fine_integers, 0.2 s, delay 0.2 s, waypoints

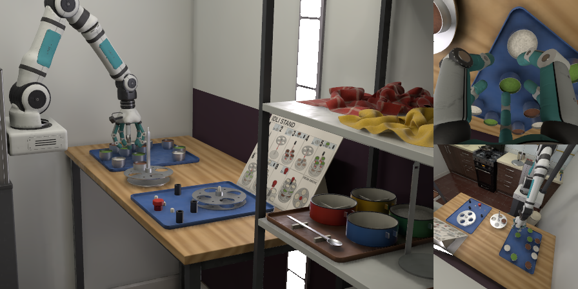R 464 84 100, 3 -4 -100, 39 92 -2, 67, tips 0 -42 147, 40 -13 146, 24 33 146, -24 34 147, -40 -13 146. Base. Camera -348 -2233 707, 45 86 -24, 89 -46 2
46392,8403,10039,6193,30399,-434,6674,0,-4159,14680,3951,-1273,14644,2416,3332,14645,-2408,3363,14665,-3954,-1280,14635,0,0,0

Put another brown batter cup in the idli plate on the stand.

47400,18516,9338,6123,30424,-234,6687,0,-4166,14678,3961,-1285,14637,2414,3348,14640,-2408,3379,14659,-3963,-1292,14629,-11,68,1
